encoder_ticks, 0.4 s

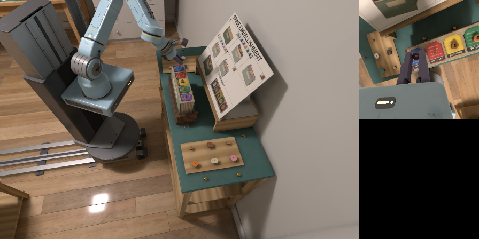R joints -82 52 -102 129 -66 -72 -61, 502 136 1016, 61 20 -76, 31 -95 0, 14. Torso joints 459. Base. Camera 708 -609 1670, -14 54 -83, 95 30 4
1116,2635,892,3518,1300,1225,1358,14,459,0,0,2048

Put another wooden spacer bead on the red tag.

1182,2611,898,3550,1319,1195,1274,10,458,0,0,2048
